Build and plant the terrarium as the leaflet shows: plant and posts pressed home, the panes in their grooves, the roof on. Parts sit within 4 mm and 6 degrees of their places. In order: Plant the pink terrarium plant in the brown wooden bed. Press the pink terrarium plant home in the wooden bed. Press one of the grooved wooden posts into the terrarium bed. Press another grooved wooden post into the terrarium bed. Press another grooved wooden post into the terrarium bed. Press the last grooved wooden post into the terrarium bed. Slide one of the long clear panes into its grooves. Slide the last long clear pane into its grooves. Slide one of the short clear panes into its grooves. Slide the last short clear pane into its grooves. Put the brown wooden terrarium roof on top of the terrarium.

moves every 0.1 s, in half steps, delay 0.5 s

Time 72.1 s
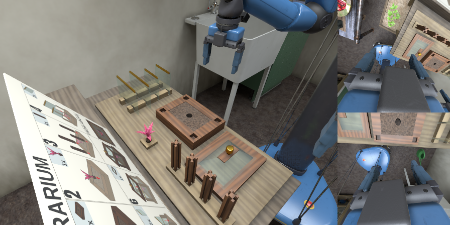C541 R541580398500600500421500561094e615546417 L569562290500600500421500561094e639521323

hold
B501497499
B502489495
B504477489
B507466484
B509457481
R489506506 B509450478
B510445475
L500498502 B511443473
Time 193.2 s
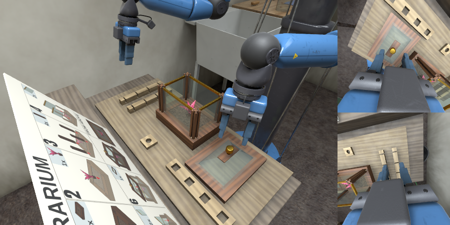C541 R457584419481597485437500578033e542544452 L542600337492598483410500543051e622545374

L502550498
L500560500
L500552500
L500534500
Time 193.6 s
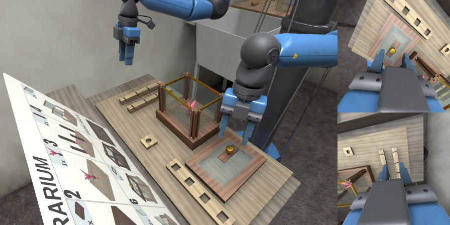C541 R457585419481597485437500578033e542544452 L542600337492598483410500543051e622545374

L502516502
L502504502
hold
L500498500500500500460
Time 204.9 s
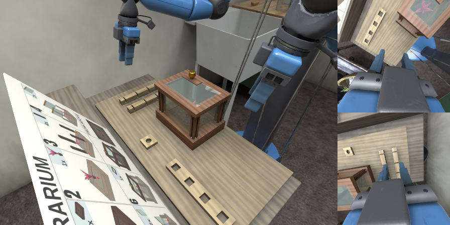C541 R457585419481597485437500578033e542544452 L548569339478597506544504589049e623545372

done
